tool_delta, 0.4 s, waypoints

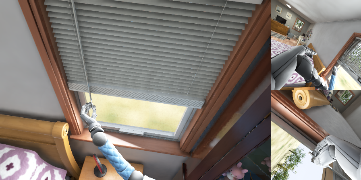R -198 903 640, 15 0 99, -99 0 15, 4, tips 16 35 124, 24 55 124, 6 56 125, -13 55 122. L 15 620 -178, 1 33 94, 99 12 -5, 96, tips 17 13 122, 29 -106 124, 6 -107 125, -18 -107 121. Camera 2229, 5 75 66, 100 -6 0

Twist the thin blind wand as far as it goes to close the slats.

R500497501464500500496t502520492i499491497m500494498r501494497 L500500500500500500500
